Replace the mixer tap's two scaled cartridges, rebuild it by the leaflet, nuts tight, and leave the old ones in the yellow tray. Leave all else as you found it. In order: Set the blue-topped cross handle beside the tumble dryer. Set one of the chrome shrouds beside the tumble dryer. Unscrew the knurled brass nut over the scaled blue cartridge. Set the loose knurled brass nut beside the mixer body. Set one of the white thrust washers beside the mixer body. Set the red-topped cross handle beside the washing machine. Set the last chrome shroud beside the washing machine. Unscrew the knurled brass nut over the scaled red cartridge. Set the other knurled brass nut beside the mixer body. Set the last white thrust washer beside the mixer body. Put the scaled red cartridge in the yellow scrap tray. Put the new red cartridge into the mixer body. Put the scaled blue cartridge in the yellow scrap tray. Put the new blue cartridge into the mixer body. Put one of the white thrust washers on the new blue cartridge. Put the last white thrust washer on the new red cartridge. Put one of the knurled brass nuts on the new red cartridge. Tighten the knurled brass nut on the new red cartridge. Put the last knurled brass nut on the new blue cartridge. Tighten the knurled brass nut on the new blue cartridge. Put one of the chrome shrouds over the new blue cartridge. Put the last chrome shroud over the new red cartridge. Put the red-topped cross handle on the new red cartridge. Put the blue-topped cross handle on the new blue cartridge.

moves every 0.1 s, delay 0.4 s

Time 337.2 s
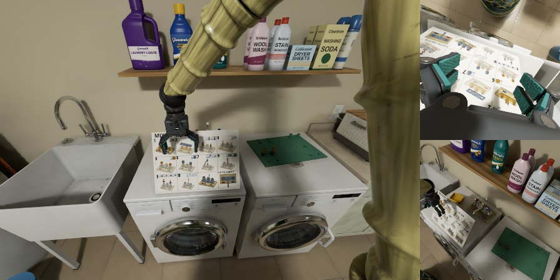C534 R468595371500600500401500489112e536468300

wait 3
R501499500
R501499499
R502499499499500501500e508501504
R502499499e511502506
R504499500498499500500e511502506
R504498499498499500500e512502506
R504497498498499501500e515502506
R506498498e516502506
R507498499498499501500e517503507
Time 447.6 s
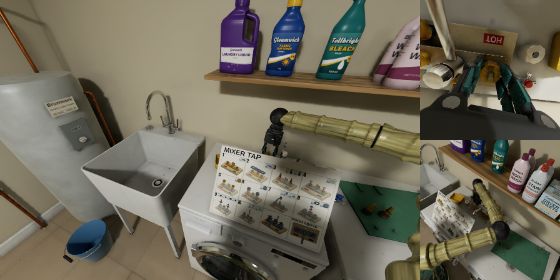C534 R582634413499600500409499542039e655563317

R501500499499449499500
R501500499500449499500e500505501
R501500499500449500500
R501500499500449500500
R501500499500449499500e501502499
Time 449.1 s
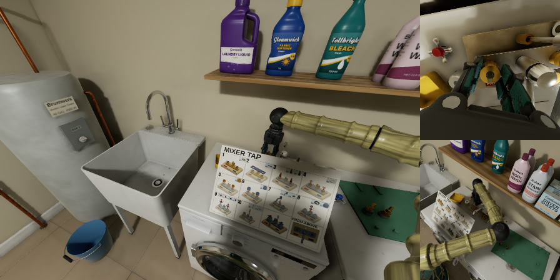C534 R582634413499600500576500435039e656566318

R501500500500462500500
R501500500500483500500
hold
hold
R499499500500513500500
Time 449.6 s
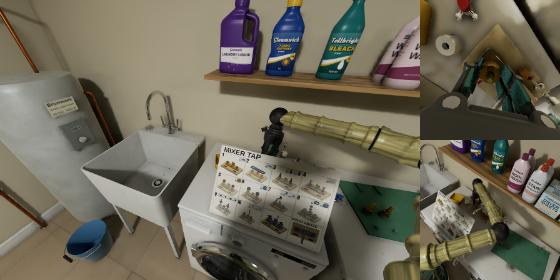C534 R582634412500600500595500531045e656567318

R499499500500534500500e500500500
R499499500501547500500
R499500499500551500500e500499500
R499499499500552500500
R500500500500551499500e500499500
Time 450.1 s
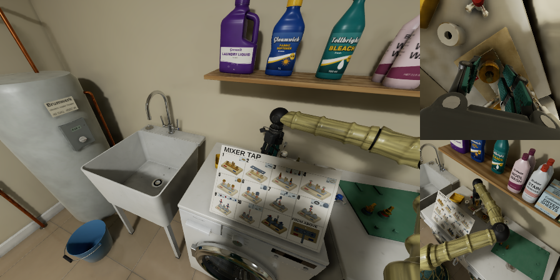C534 R582634413500600500595500531050e656567318

R500500500500551499500
R499500500500551500500e499499501
R499499500501551500500
R499499499500551500500e500500500
R499499499500551500500
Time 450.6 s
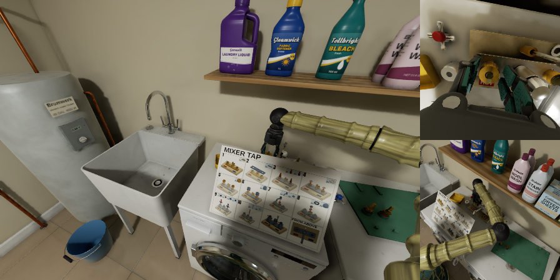C534 R582634413500600500582500442050e656567318

R500500500500551500500
R499499500500551500500e499498501
R499499500500551500500
R499500499500551499500e500500500
R499499500500551499500
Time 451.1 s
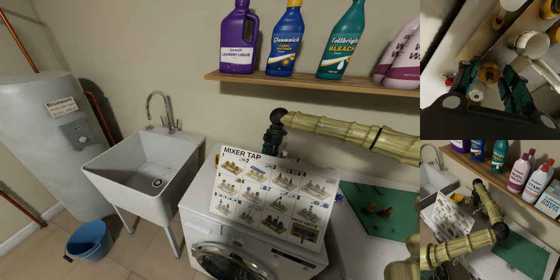C534 R582634412500600500500500400050e656566317

R499500499500551500500
R500499500500551500500e500500500
R500499499500551500500
R499500500500551500500
R499500500500551500500e500497499
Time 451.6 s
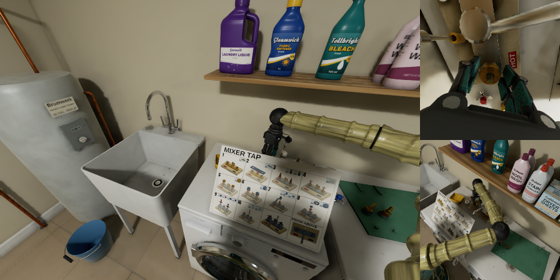C534 R582634413500600500418500443050e655564318

R499498500500551500500
R500499499500551500500e500499500
R499499500500540499500
R499500500500520499500
hold
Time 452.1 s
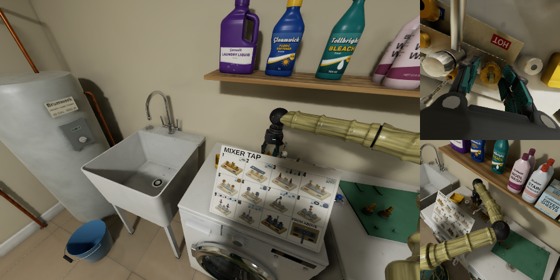C534 R582634413500600500406500534050e655563318

hold
R500499499500499500480
hold
hold
R500500499
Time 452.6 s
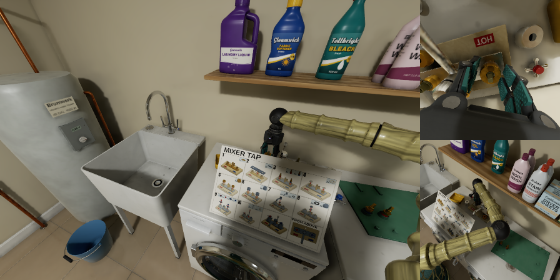C534 R582634413500600500439500579050e655562318

R500500499500500500500
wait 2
R500500499500479500500e501503499
R500500499500457500500
R500499499500449500500e502503498
R500499499500448500500
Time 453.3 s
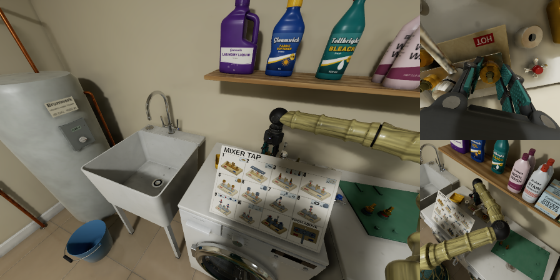C534 R582634413500600500438500579038e655562318

R500499499500448500500e501504500
R501499499500448500500
R501499499499448500500e502503498
R501499499499448500500
R501499499499448500500e502503498
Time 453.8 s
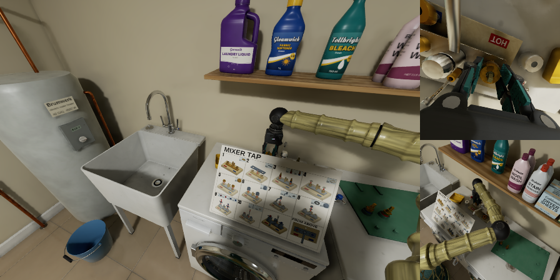C534 R582634413500600500402500521038e655563318

R501499499499448500500
R501499499499448500500e500503501
R501498499499448500500
R501498499499448500500e501502499
R501498499499448500500
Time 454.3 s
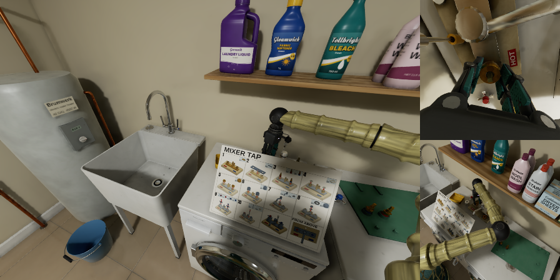C534 R582634413500600501426500432038e656564317

R502498499499448500500e501503499
R501498500499449500500
R501498500500449499500e499502502
R501498500500448499500
R501498500500448499500e501502499
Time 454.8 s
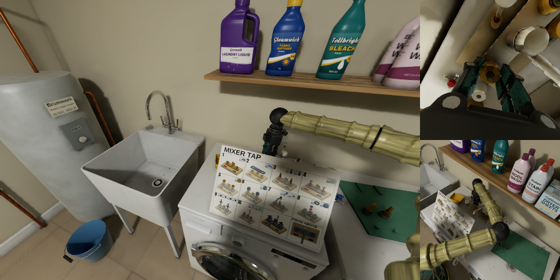C534 R582634412500600501514501401038e656565317

R501498500500448499500
R501497500500448499500
R501498500500448500500e501502499
R501499500500451500500
R500500500500468500500
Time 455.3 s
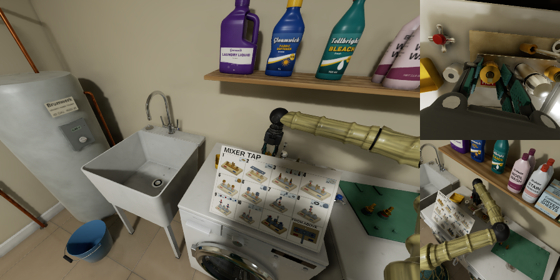C534 R582634412499600500589501454038e656567317

hold
hold
hold
R500486500
R500472500e500494499
